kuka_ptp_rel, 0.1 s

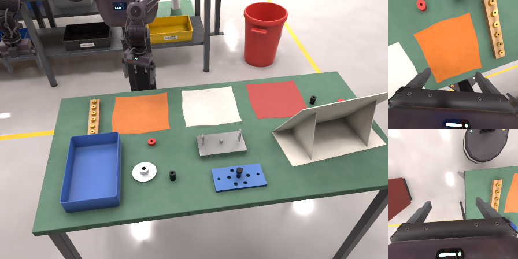R joints -7 124 0 110 -70 29 118, 398 -441 1090, 0 0 -100, 0 100 0, 110. L joints 126 14 -127 105 -49 24 -25, 463 23 1031, 5 -9 -99, -43 -90 6, 110. Torso joints 779. Base. Camera 1620 112 1872, -69 9 -72, 14 99 -1

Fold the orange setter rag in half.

R: PTP_REL {A1 -0.01, A2 -0.05, A3 -0.03, A4 0.03, A5 0.03, A6 -0.07, A7 0.02}
L: PTP_REL {A1 -1.18, A2 0.91, A3 0.07, A4 -0.41, A5 -0.59, A6 -1.14, A7 7.44}
